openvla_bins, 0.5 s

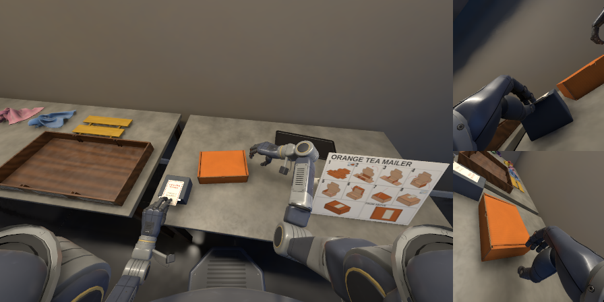R 150 44 738, -22 48 85, -78 -61 13, 47, tips 15 16 124, 20 77 126, 4 78 126, -13 79 122, -28 80 109. L -251 220 648, 12 -37 92, -7 92 38, 0, tips 15 -41 124, 24 -54 126, 6 -54 125, -10 -43 56, -22 -42 51. Base. Head 0 52. Camera 1525, 0 -62 -78

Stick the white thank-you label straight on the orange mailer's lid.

128 128 127 128 128 128 125 128 128 128 128 128 128 128 128 128 128 128 128 128 128 128 129 109 123 128 128 128 0 128 128 128 128 128 128 128 128 128 128 128 128 128 128 128 128 128 128 128 128
